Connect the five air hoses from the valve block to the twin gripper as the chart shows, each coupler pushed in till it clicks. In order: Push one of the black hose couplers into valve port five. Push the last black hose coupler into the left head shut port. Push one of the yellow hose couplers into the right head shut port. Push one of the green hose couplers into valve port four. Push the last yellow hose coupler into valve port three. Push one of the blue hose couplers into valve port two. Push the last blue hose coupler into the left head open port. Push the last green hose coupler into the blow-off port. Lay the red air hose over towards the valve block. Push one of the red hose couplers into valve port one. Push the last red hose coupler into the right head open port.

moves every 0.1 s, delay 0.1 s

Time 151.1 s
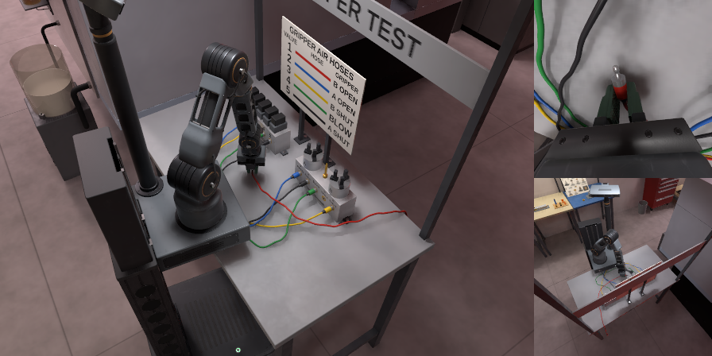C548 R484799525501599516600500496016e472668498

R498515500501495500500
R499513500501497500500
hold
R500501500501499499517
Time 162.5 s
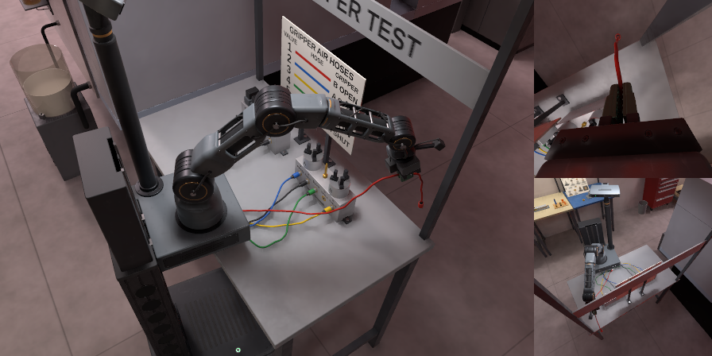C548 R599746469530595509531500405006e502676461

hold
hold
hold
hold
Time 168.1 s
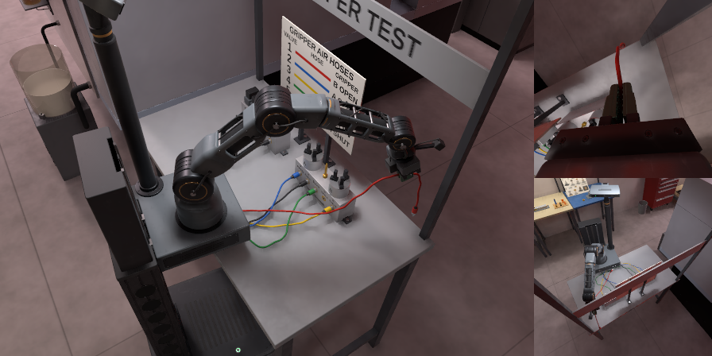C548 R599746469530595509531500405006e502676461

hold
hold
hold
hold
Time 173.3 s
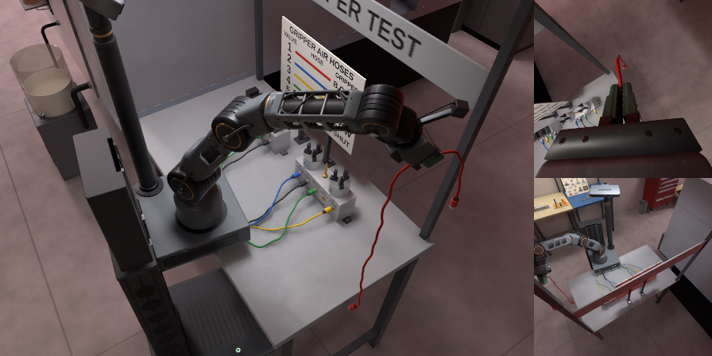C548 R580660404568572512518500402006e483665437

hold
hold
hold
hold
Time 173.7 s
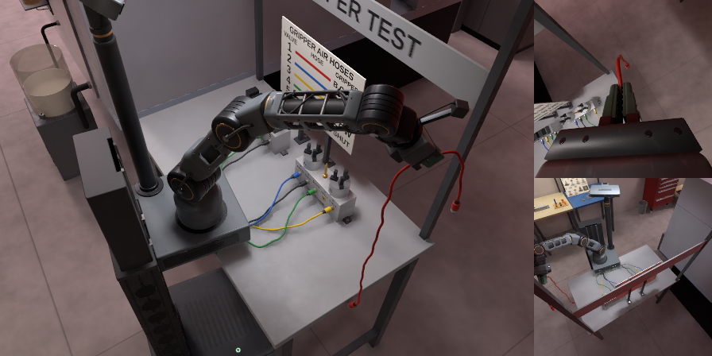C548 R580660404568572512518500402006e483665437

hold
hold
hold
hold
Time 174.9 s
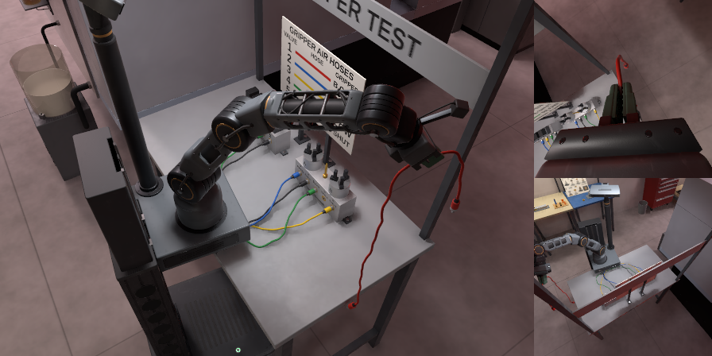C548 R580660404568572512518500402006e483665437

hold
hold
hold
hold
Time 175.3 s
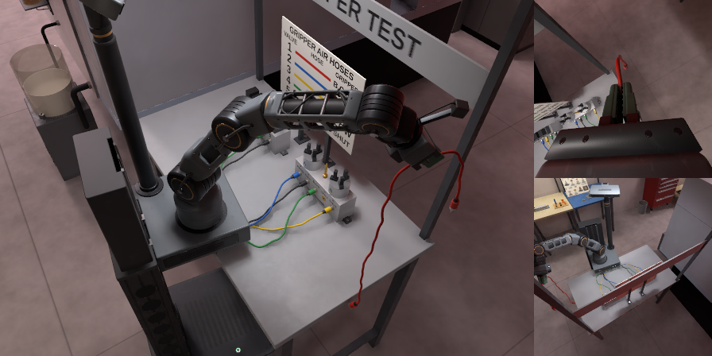C548 R580660404568572512518500402006e483665437

hold
hold
hold
hold
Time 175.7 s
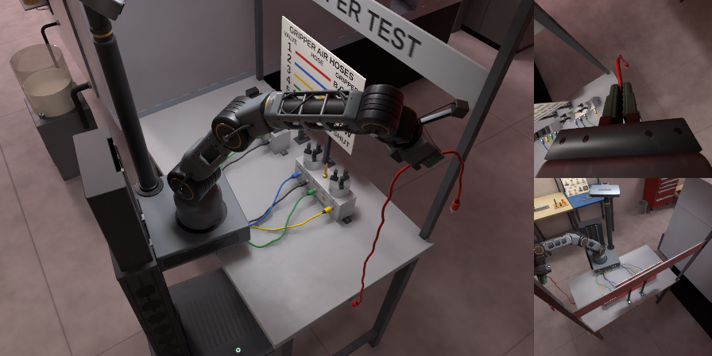C548 R580660404568572512518500402006e483665437

hold
hold
hold
hold
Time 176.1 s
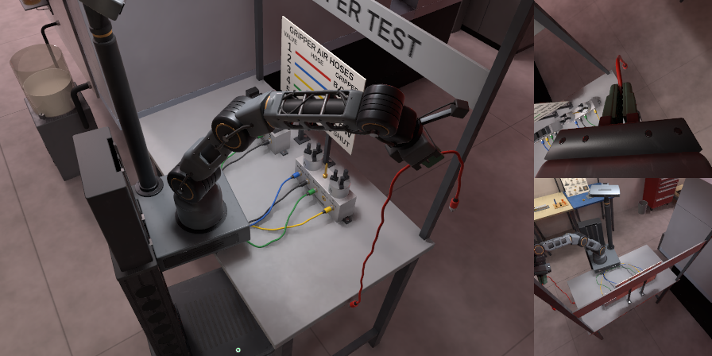C548 R580660404568572512518500402006e483665437

hold
hold
hold
hold
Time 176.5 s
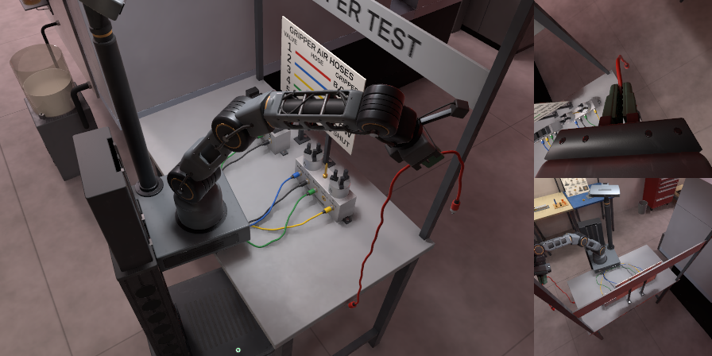C548 R580660404568572512518500402006e483665437

hold
hold
hold
hold
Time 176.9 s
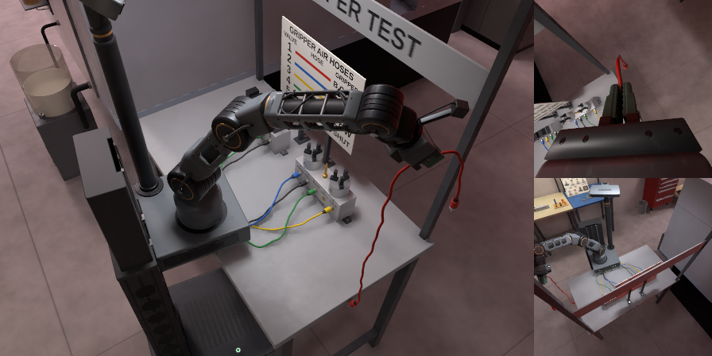C548 R580660404568572512518500402006e483665437

hold
hold
hold
hold
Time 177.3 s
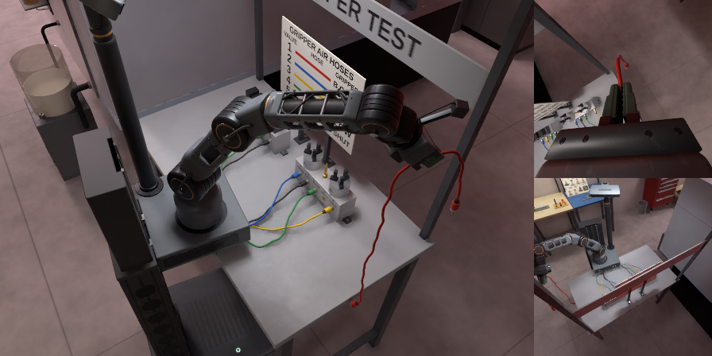C548 R580660404568572512518500402006e483665437

hold
hold
hold
hold
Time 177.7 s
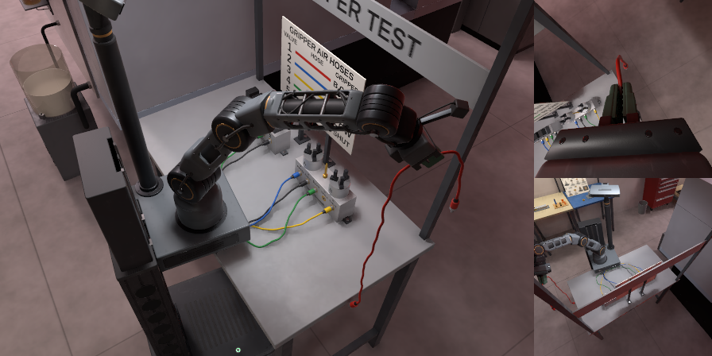C548 R580660404568572512518500402006e483665437

hold
hold
hold
hold
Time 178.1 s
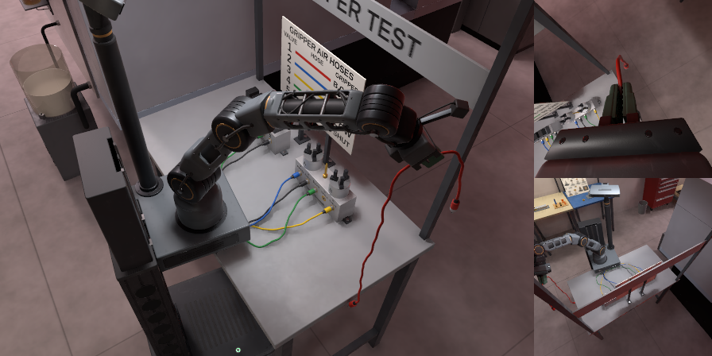C548 R580660404568572512518500402006e483665437

hold
hold
hold
hold
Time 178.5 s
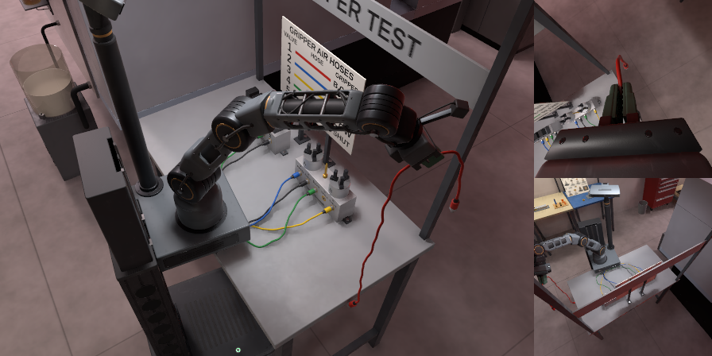C548 R580660404568572512518500402006e483665437

hold
R499487498501501496500
R499473497502501490500
R498463496502501486500
R497458495503501484500
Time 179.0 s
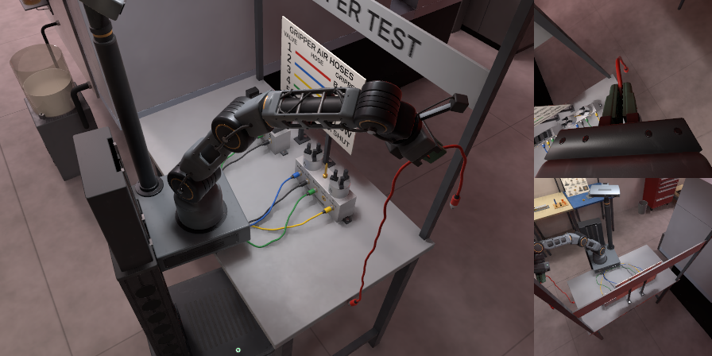C548 R580653403575565513517500401006e482664436

R495458498503500485500
R491464501502498488500
R484476510501494494500
R478488518500491499500
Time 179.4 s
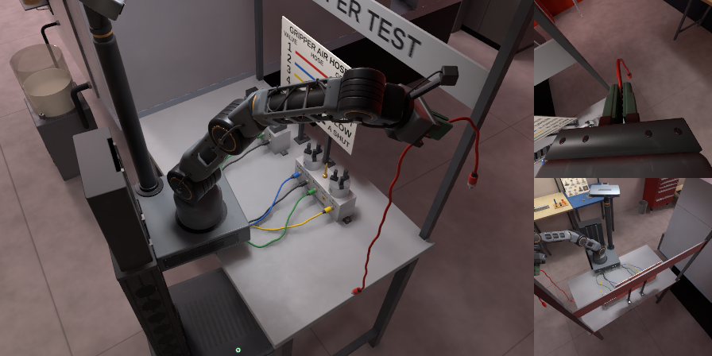C548 R577636403586549516519500402006e480664435

R475497522499490503500
R475502523499490505500
R475504522498490506500
R475504522498490506500
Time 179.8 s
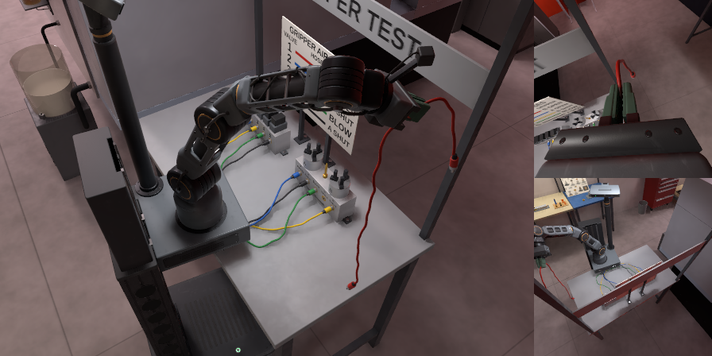C548 R566635413580552528533500406006e471658441

R475504522498490506500
R475505522498489506500
R476507522497489505500
R476509523497489505500
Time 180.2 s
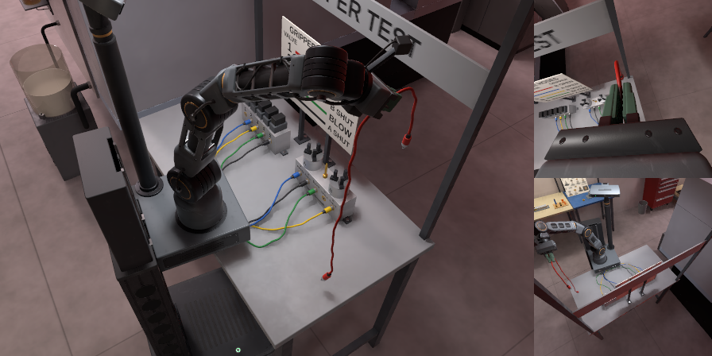C548 R555637422571560538547500412006e464655446

R476510523497489505500
R477512523497489504500
R478514524497488503500
R477515524496488503500
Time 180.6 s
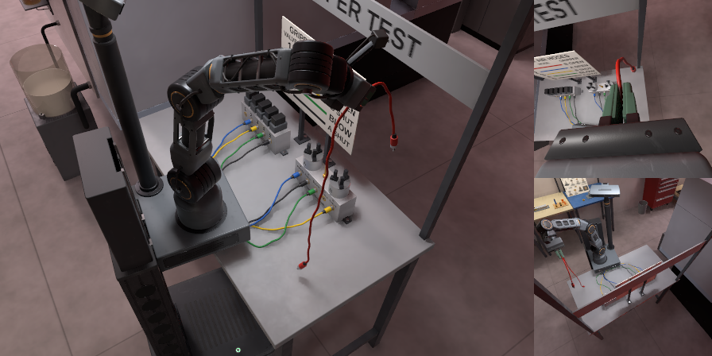C548 R545642433560566546561499421006e455653453

R477516524495488503500
R477516525495488503500
R477517526495488502500
R477517526494488502500
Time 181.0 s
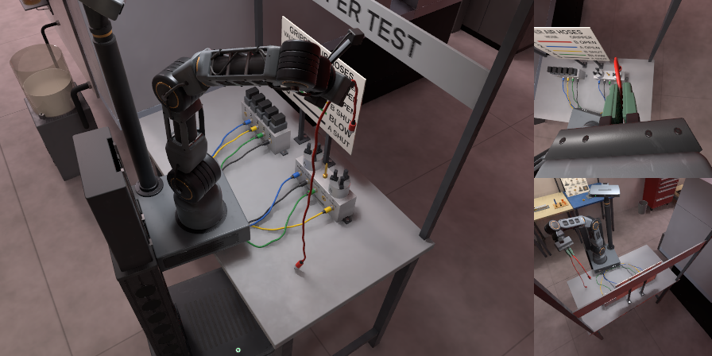C548 R535649444549571551575497433006e446653459

R478517527493489501500
R479517527494489501500
R482514523495490501500
R486510517496493500500
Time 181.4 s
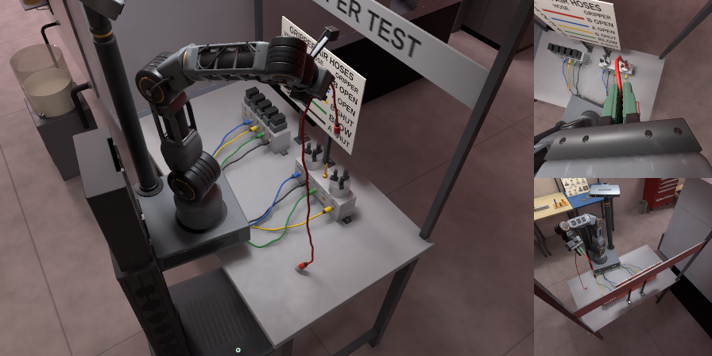C548 R525657455539576551585492448006e435654464

R493506509498496500500
hold
hold
hold
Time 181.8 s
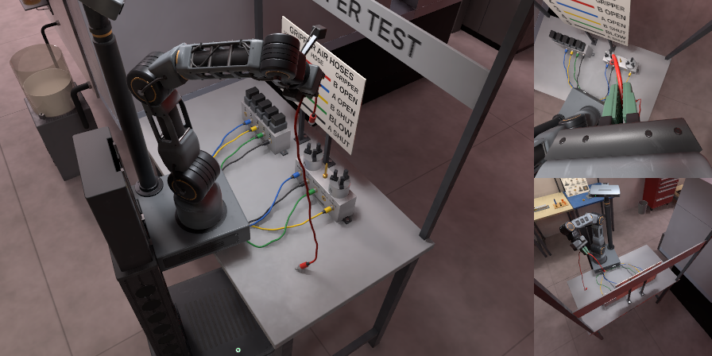C548 R522659459536578551587491452006e433654464

hold
hold
hold
hold
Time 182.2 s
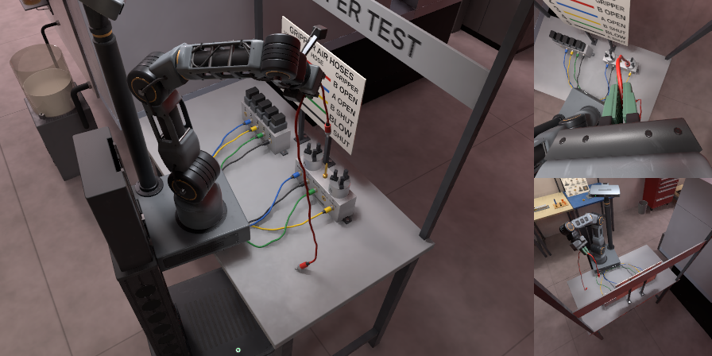C548 R523659459536578551587491452006e433654464

hold
hold
hold
hold
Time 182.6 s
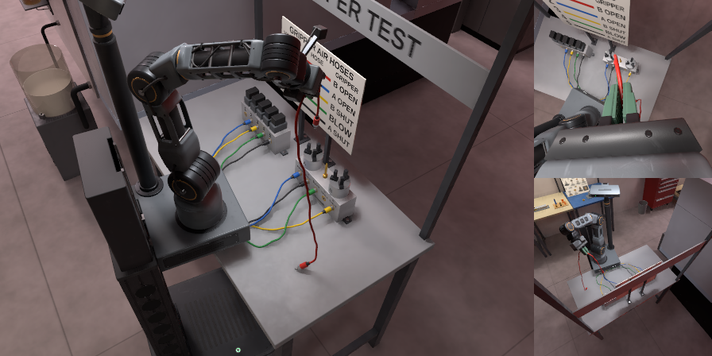C548 R523659459536578551587491452006e433654464

hold
hold
hold
hold
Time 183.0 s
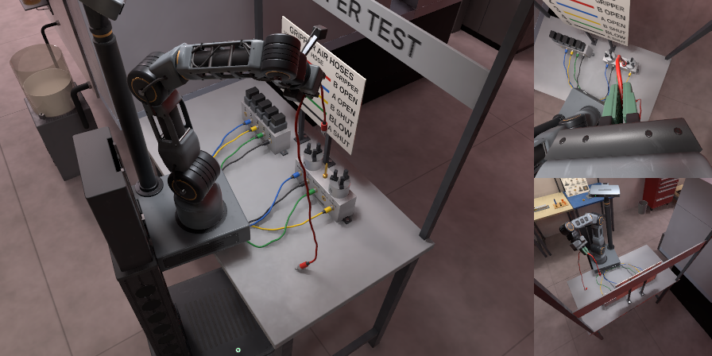C548 R523659459536578551587491452006e433654464

hold
hold
hold
hold
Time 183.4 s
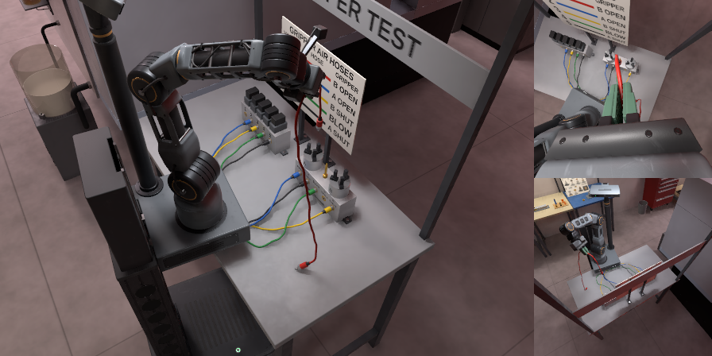C548 R523659459536578551587491452006e433654464

hold
hold
hold
hold
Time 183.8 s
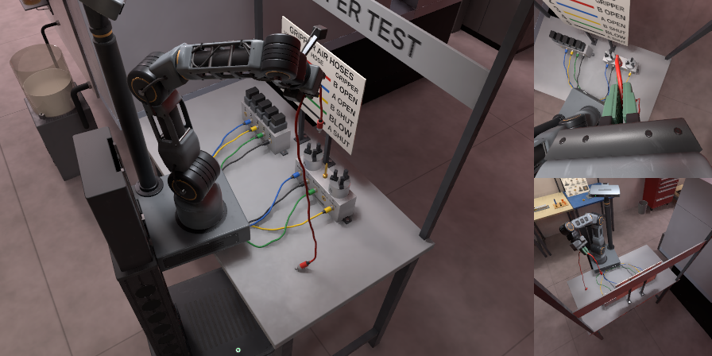C548 R523659459536578551587491452006e433654464

hold
hold
hold
hold
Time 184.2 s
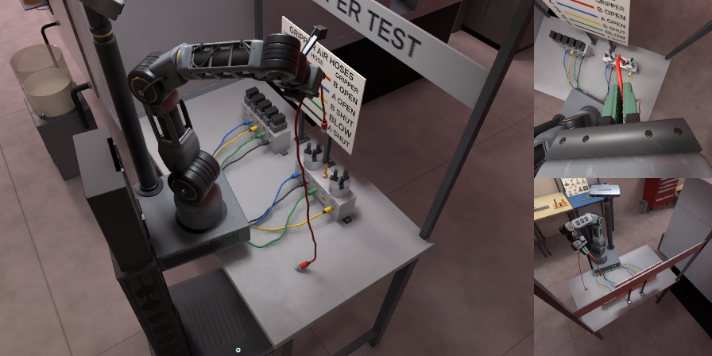C548 R523659459536578551587491452006e433654464

hold
hold
hold
hold
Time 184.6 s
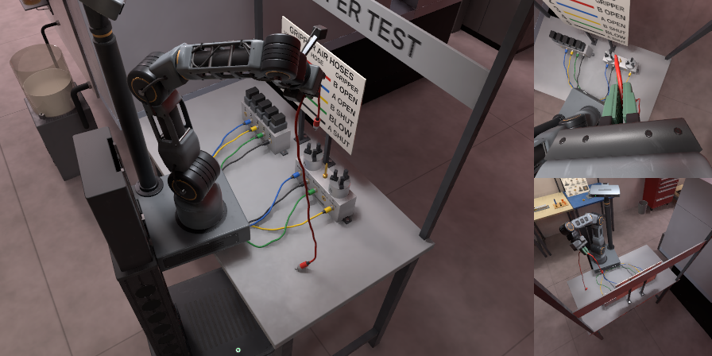C548 R523659459536578551587491452006e433654464

hold
hold
hold
hold
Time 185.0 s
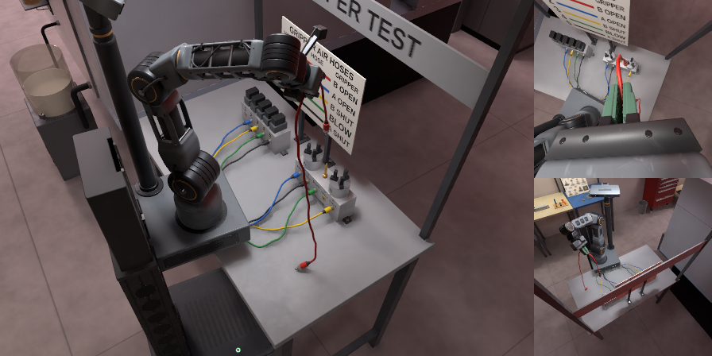C548 R523659459536578551587491452006e433654464

hold
hold
hold
hold
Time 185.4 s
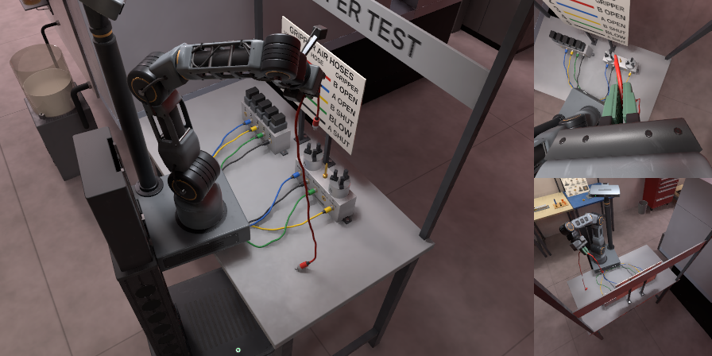C548 R523659459536578551587491452006e433654464

hold
hold
hold
R492501511498497500500
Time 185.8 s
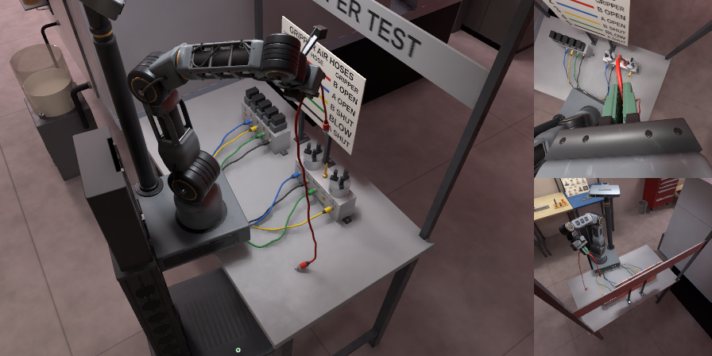C548 R523659459536578551587491452006e433654464

R483504523496493500500
R475505533495489499500
R472507537494487499500
R471509539493487499500
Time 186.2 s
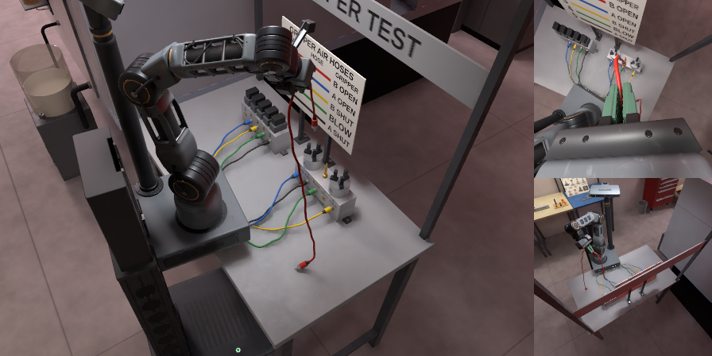C548 R515661470531581550592487464006e423657464

R471511539492488499500
R472514538492488500500
R473518537493488500500
R474522536494489501500
